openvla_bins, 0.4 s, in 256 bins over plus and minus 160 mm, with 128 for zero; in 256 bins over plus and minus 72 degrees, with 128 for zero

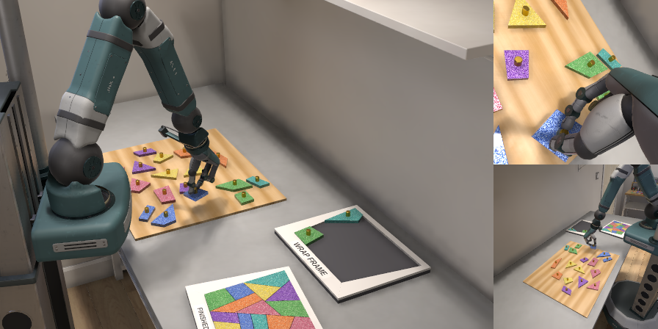R -126 66 1861, -21 94 28, 68 -7 73, 5, tips 20 20 126, 22 41 116, 5 40 64. Base. Camera 985, -4 -89 -46

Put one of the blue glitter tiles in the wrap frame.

209 139 100 124 137 129 0 128 128 128 128 128 128 128 128 128 128 128 128
